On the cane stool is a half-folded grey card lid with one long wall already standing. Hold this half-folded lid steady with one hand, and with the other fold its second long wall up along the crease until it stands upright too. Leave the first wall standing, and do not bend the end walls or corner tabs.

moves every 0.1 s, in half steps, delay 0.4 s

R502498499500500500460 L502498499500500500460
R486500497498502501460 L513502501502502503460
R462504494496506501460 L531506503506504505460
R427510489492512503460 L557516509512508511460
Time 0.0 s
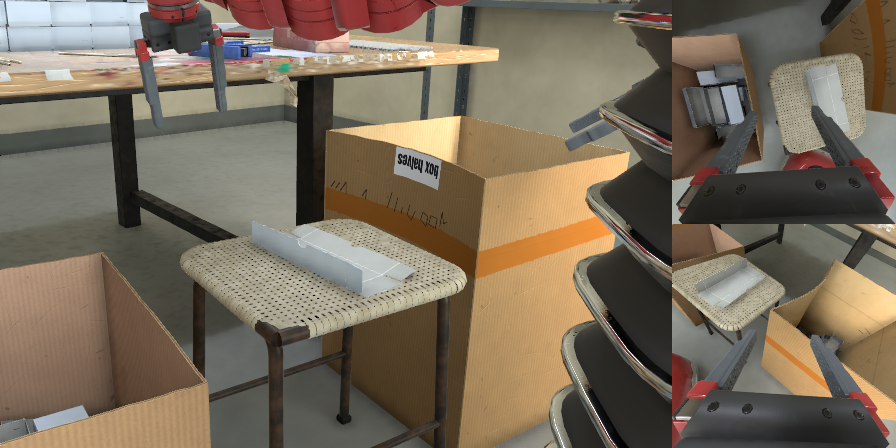C518 R595545516427557537536486592080e647516442 L452535485503595532586481548080e472483421

R396516487488516504460 L584528513519512514460
R373522485486520505467 L603536519524514517462e554554441
R361528482483522504500 L615546518526516516500e567572442
R357534479482524505500 L617550521527516518500e575574446
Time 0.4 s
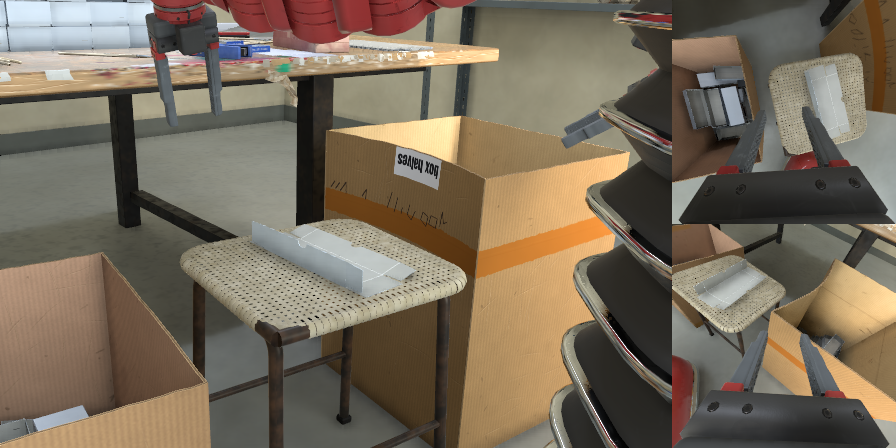C518 R592545516427557537537487592040e646516442 L454536485501594533587483546046e473483420

R358538481482524505500 L614554521529518517500e576570448
R357544479482524505500 L611560520527518518500e577564447
R361548482485524506500 L606566519530518518500e577564449
R362554479483524504500 L603574519528518520500e576564452
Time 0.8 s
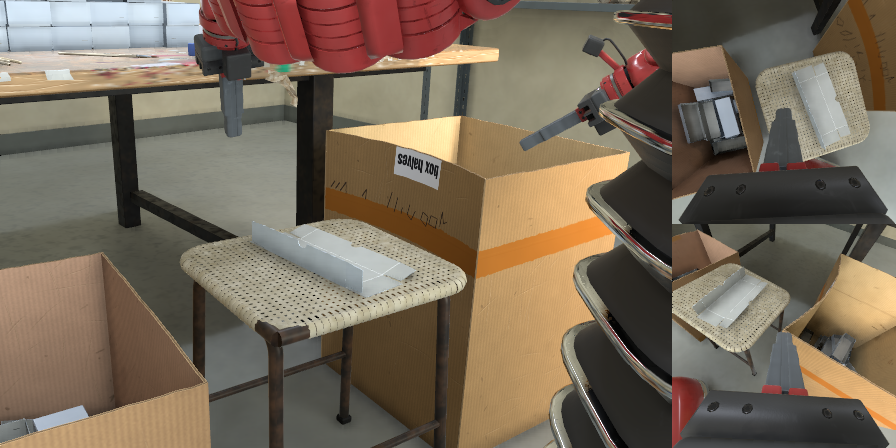C518 R574549514430559540546495589000e633519439 L468542487495590542591486539000e480490412

R367560483485524506500 L593582516528518520500e572564453
R375562481483524504500 L584582513527516518500
R392566484485522503500 L570578510524516517500
R414558484488518504500 L553568507520512515500
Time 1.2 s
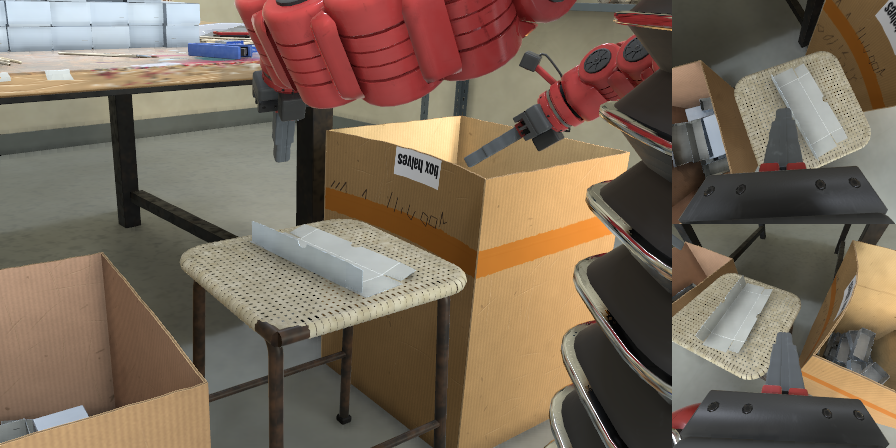C518 R552556512433561542556505582000e617521437 L484552490491583555595491529000e491500405

R435552484491514501500 L541556503516510513500
R456534489 L527538501511508509500
L514522500
hold
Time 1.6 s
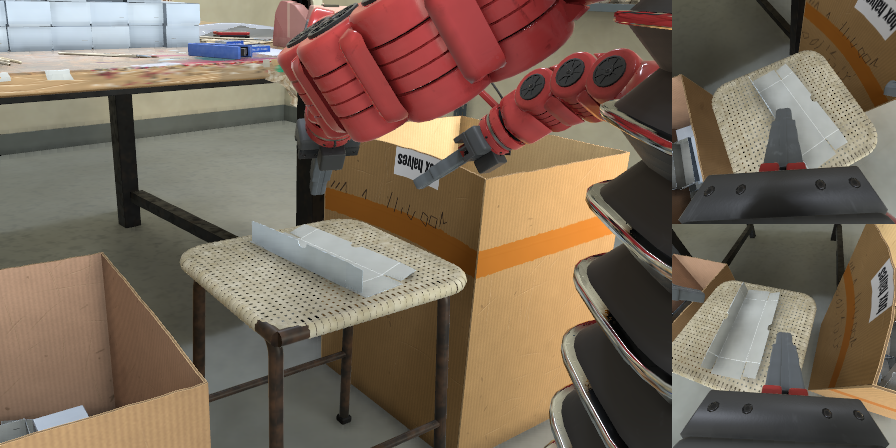C518 R534566510437563544565514574000e601522435 L497564493489574566598497521000e501510399

L503500501
R501500497498500501500
hold
hold
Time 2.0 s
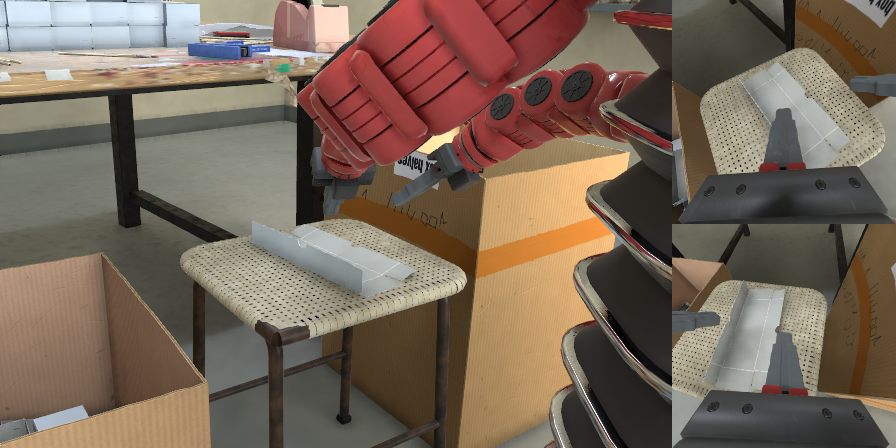C518 R527571508438564546569516571000e594522435 L501570493488570571599500517000e506516396

hold
hold
hold
hold
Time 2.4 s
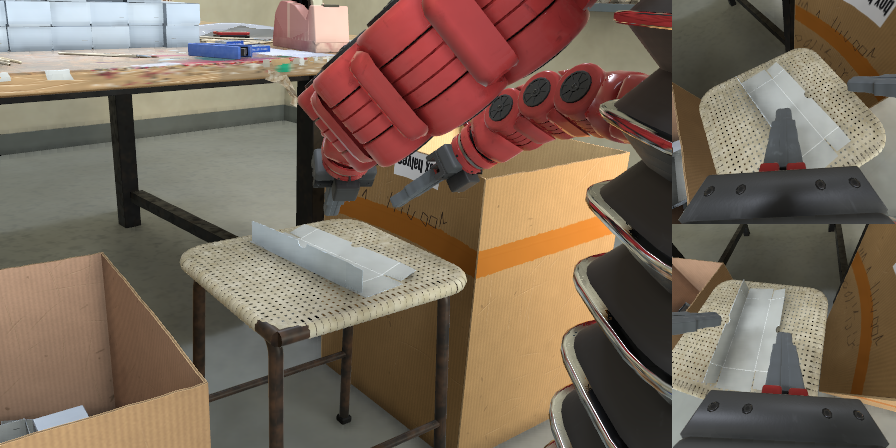C518 R526572508438564545569517571000e594522435 L501571494488569571599500516000e506516395

L502494499
R502496499
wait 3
R502500499 L502498499
R502510499e503514501 L502508499e500514500
R502524499e503530501 L502524499e500528500
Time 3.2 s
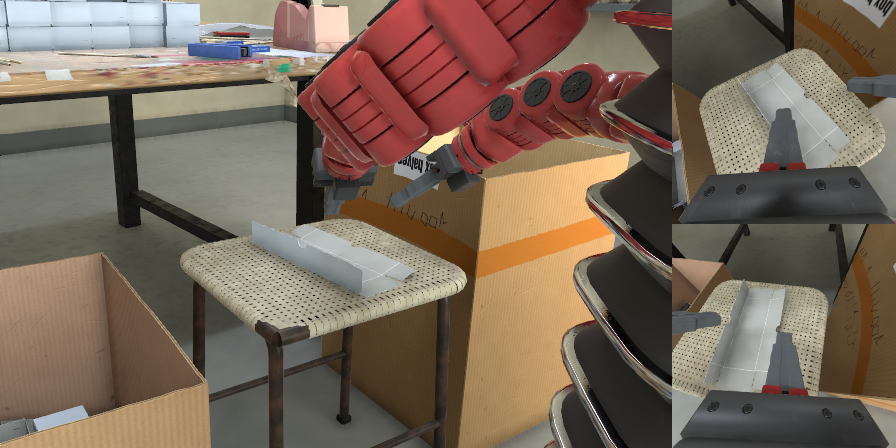C518 R526572508438564545569517571000e594522435 L501570494488569571599500516000e506516395

R501540497e503544501 L501540497e500544500
R501542497e502546499 L502542499e500546500
R501532497e500536500 L502532499e500536500
Re500520500
hold
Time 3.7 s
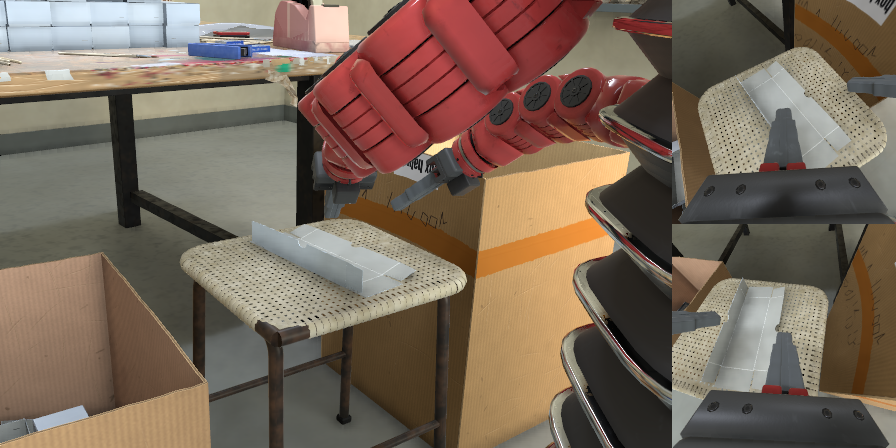C518 R527574508438564545569517571000e594524435 L501572493488569571599500516000e506518395

hold
hold
R498500501 L500502500
R491508504 L498512511
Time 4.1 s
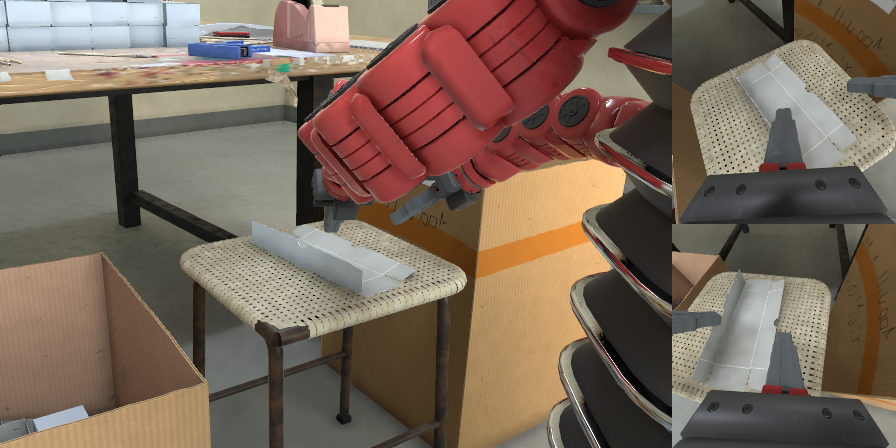C518 R527579508438564545569517571000e595530435 L501577493488569571599500516000e506523395

R481520511 L497528524
R473534514 L498548536
R471544518 L497564538500498500500
R476546514502502499500 L497568531
R484542511 L500562524
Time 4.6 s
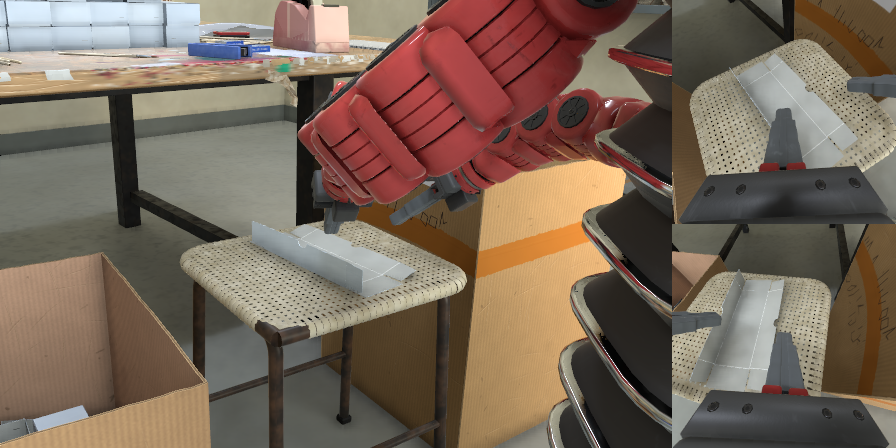C518 R526579508438564545569517571000e594530435 L501578494488569571599500516000e506524396

R492536506 L502550513
R496524505 L502536506
R499512503 L501522502
hold
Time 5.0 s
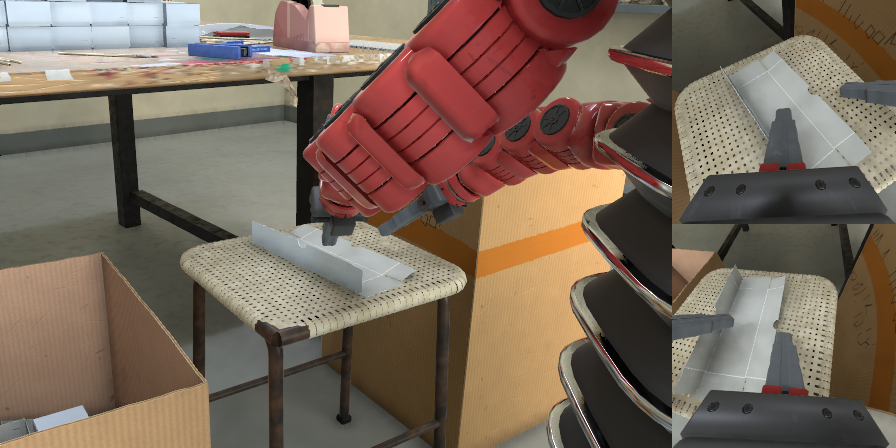C518 R522586511438564545569517571000e591529440 L500586500488569571599500517000e508529402

R502502499
hold
hold
hold
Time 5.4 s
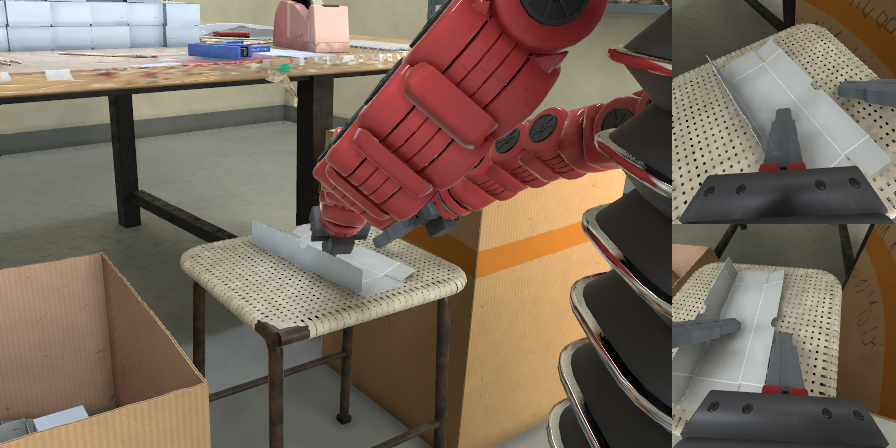C518 R520591512438564546569516570000e589528443 L500593502488569571599500517000e510533405

hold
hold
hold
R498498501
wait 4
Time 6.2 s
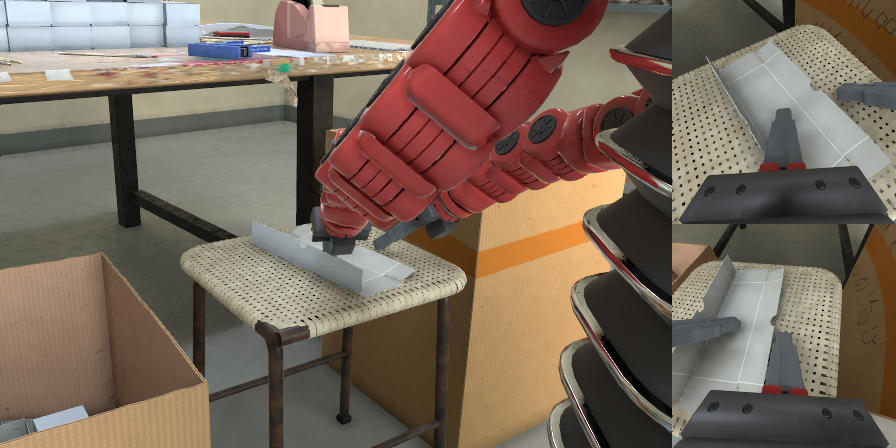C518 R521591512439564546569516570000e589528443 L501593502488569572599500517000e510533405

R497502495
R493506493
R489506491
R488504489
R490496490
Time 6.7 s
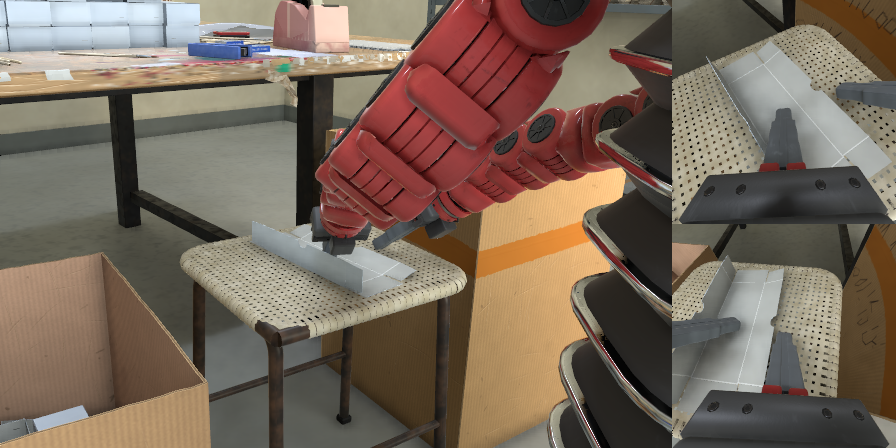C518 R520591512439564546569516570000e589528443 L500593502488569572599500517000e510533405

R493490490
R492482491
R489478488
R485476486
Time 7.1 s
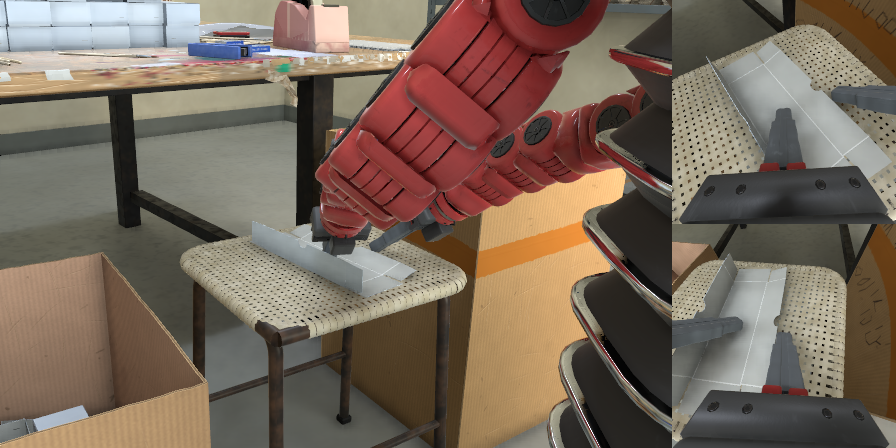C518 R519592511439564546569516570000e588527443 L501593502488569572599500517000e510533405

R481474484
R478478481
R475480478
R474482479
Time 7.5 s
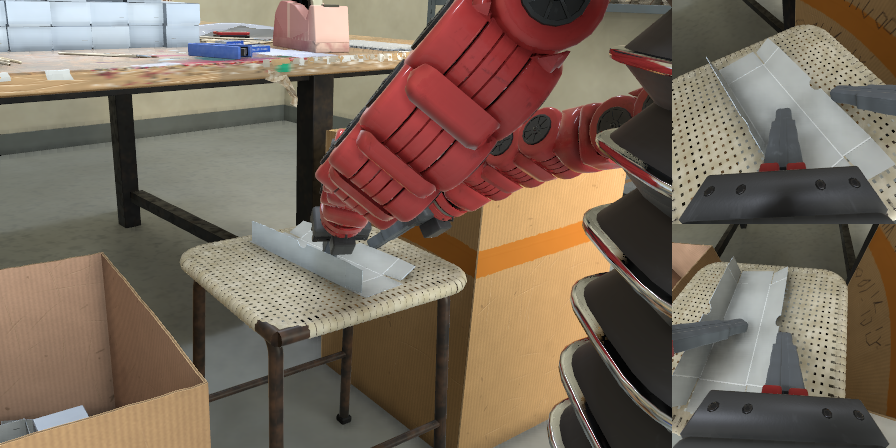C518 R518590510439565546569516570000e588528441 L501593502488569572599500517000e510533405

R475486478
R480492482
R486496487
hold
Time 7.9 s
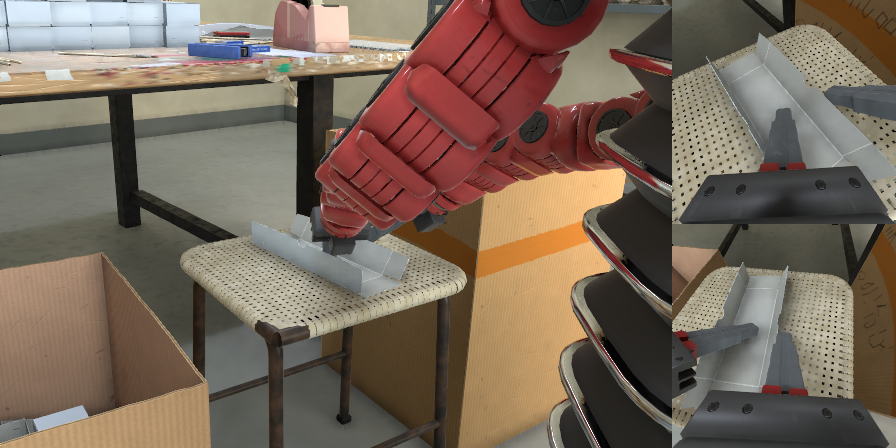C518 R515587507439564546569516570000e586528438 L500593502488569572599500517000e510533405

R497498495
hold
hold
hold
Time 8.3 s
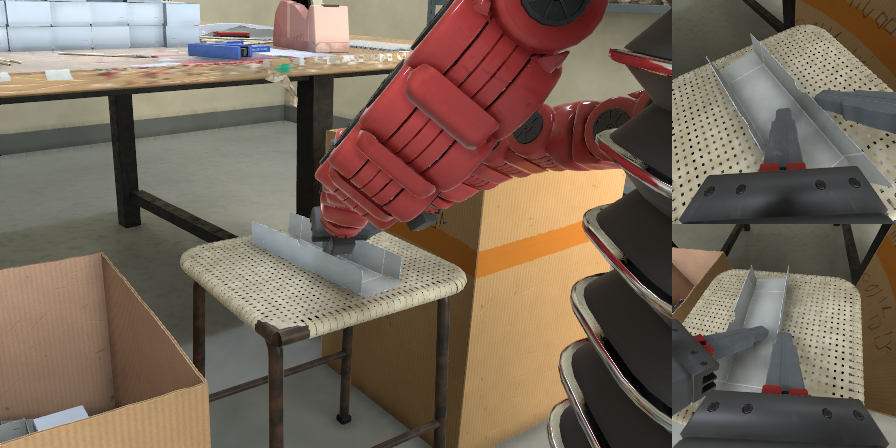C518 R512586505439564546569516570000e584528436 L500593502488569572599500517000e510533405

R509494506 L499502498
R520486511 L499498498
R535470519 L499484496
R550454524 L500464493
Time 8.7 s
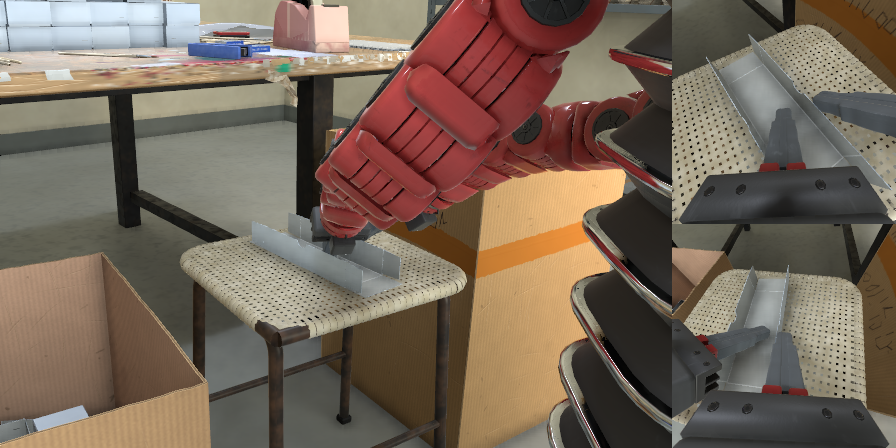C518 R511586504439564546569516570000e584528436 L501593502488569572599500517000e510533405

R559434522 L501430487
R567424512500500500540 L505402475500500500540
R564412509501500502540 L507388457500500500540
R563412503501500502540e521486481 L512384440500500500540
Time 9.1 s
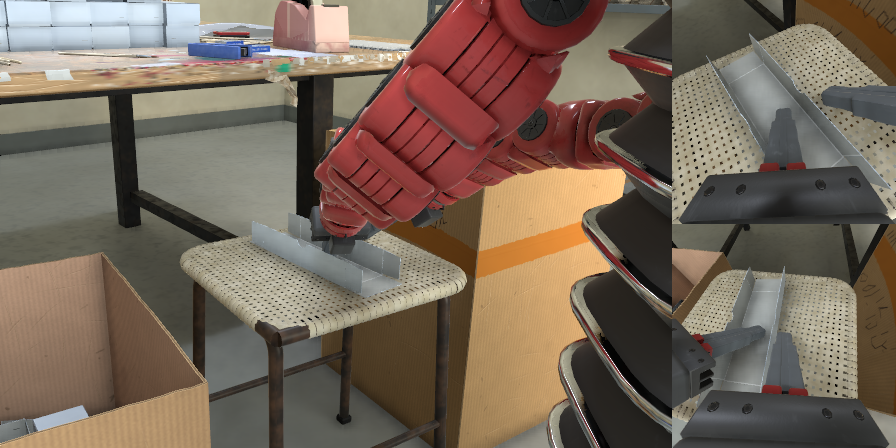C518 R514584506439564546569516570000e585528436 L500592502488569571598500517000e510533405

R557422497500500500540 L516398431499502498540
R547432497498500501540 L517418430499502498540e502448433
R535448498500500500540 L515442441499502498540e513468445
R523462499500500500531e501488494 L511462456499502498540e519486458
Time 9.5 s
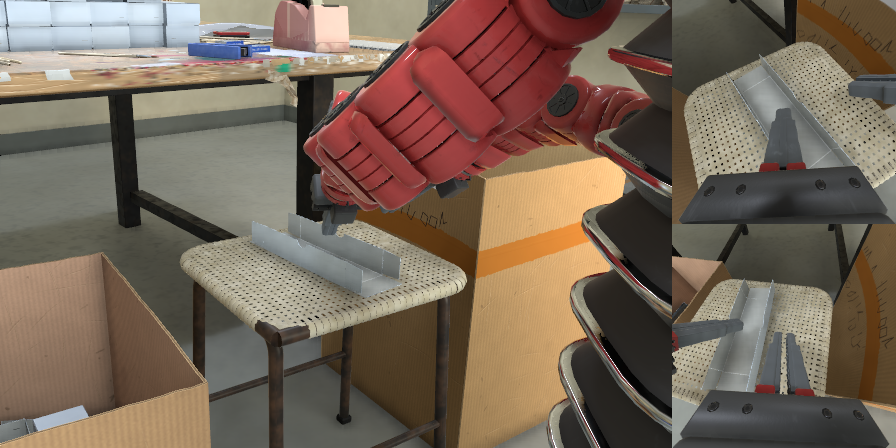C518 R524573508439564546570516570013e591528434 L500578498487569571598500518000e508527401

R514480495e497492495 L508478473499500498540e515494475
Re496494498 L504488485500500500540
R504494499 L503494493500500500533
hold
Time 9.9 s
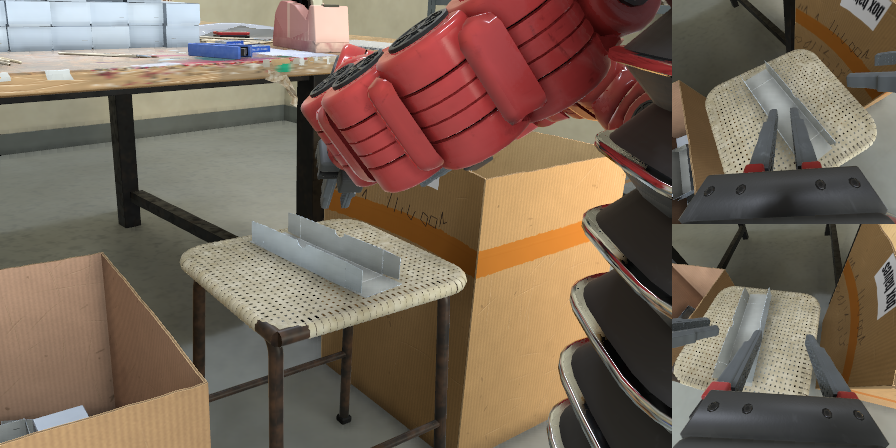C518 R531562508439564546570516570071e593525431 L503566488487569571598500518025e507518391

hold
hold
hold
hold
